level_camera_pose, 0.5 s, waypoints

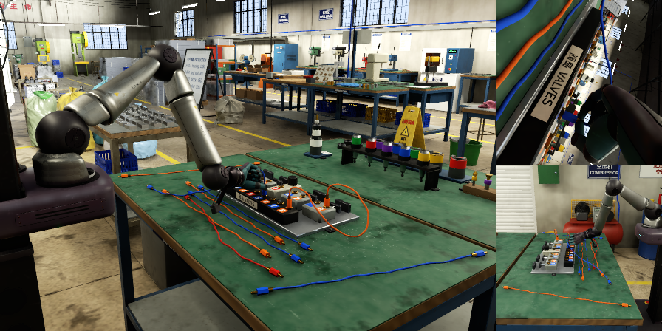R 62 426 1258, 91 33 25, -26 0 97, 0, tips 17 39 106, 19 56 108, 7 44 66, -10 41 60, -22 40 52. Base. Camera 510, 0 27 96, 100 0 0
R515607564591533525474500597000t500500500i500500500m500500500r500500500l500500500 B500500500

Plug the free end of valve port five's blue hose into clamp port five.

R515607565591534524474500597010t501491500i499508500m500499508r500499507l501499507
